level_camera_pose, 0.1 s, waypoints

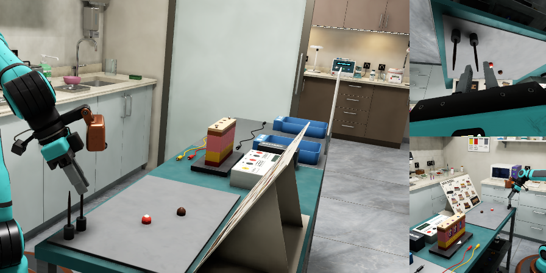R -238 365 874, 48 88 8, -17 0 99, 24. Camera 480, 2 25 97, 100 -10 0
R440591468548588508483500599024

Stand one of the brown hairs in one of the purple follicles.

R441600468547588509482500598024
